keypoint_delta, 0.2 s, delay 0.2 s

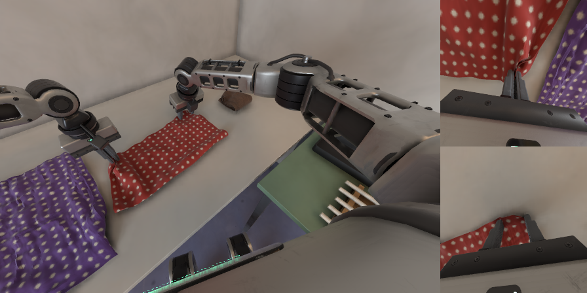R -138 397 487, -24 93 29, 77 0 64, 44. L -327 383 261, 0 100 0, -77 1 -64, 3. Base. Head -17 52. Camera 1213, 0 78 62, 100 0 0

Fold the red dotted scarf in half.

R501504501508500505492500492 L500500501496501496503501502 B500500500
